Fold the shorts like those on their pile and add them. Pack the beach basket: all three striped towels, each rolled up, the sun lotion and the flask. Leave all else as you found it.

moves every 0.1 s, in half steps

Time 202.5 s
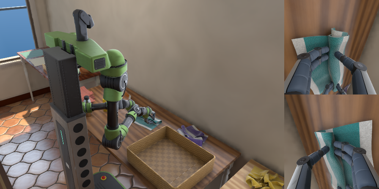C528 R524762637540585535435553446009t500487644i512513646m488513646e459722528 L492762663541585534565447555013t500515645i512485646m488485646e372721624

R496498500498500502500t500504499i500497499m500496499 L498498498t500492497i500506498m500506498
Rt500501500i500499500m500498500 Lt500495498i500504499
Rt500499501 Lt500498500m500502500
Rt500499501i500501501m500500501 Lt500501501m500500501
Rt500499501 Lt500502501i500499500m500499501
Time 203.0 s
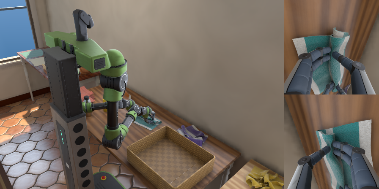C528 R524762637540585534435552446006t500488644i512512646m488512646e459722528 L492762663540585533565448555004t500510644i512489645m488489645e372721624

R496498496496500504500t500496501i500503501m500503500 L496500498497498506500t500504501i500496501m500496501
R495498493491500509500t500491501i500508501m500508500 L492498495493500509500t500510502i500491502m500492501
R491498491489500513500t500489501i500511501m500511500 L491498493489500513500t500513501i500489501m500489501
R491498491488500515500t500491500i500509500 L489498491488500515500t500510501i500491501
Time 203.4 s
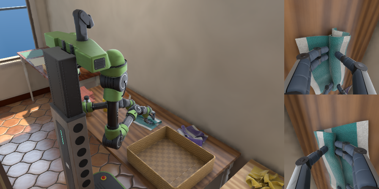C528 R523762637537588531433548444021t500480646i512519647m488518646e459722529 L491762663537588531567452557020t500519645i512482647m488482647e373721624

R489498491488500515500 L491498491488500515500m500494500
R489496493488500515500 L491496489488500515500
R492496495491500511500 L493498493491500511500i500499500
hold
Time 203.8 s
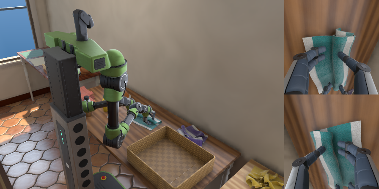C528 R522762635530592525429539441031t500475645i512524646m488523647e460722531 L490762661529592525571461559030t500524646i512477647m488476647e375721624

hold
R498500498 L498498498
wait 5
L498498498
hold
hold
